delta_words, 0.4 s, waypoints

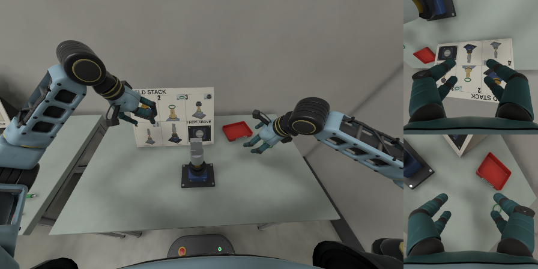R 211 407 333, -18 89 42, 60 -24 76, 78, tips 19 -47 131, 19 47 131, -19 47 131, -19 -47 131. L -203 318 359, 19 93 31, -98 16 12, 52, tips 19 34 131, 19 -34 131, -19 -34 131, -19 34 131. Base. Camera 607, 0 75 66, 100 0 0

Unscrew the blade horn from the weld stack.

R right 9 down 1 near 2 tipaway 1 cw 4 tipright 2 open 2t500500500i500501500m500501500r500499500 L right 133 up 15 near 53 tipnear 7 cw 42 tipleft 16 open 2t500501500i500499500m500499500r500501500 B500500500
